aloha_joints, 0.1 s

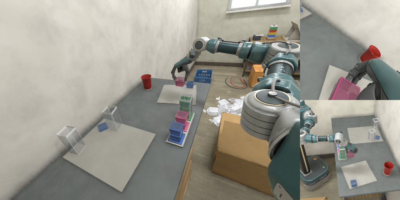R joints 84 140 -80 93 105 -59 -11, 119 -693 191, 4 3 -100, 80 -59 1, 49, tips 15 15 124, 24 79 126, 7 79 125, -10 43 56, -22 42 51. Torso joints 608. Base. Camera 339 59 577, -2 -83 -56, -99 11 -13
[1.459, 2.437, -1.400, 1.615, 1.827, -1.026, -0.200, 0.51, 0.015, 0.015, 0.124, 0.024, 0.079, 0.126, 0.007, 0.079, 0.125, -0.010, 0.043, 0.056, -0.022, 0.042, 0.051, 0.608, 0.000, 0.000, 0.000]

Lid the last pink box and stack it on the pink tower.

[1.518, 2.433, -1.354, 1.647, 1.949, -1.170, -0.447, 0.35, 0.019, 0.060, 0.108, 0.021, 0.055, 0.120, 0.006, 0.057, 0.118, -0.011, 0.042, 0.056, -0.021, 0.041, 0.051, 0.608, 0.000, 0.000, 0.000]
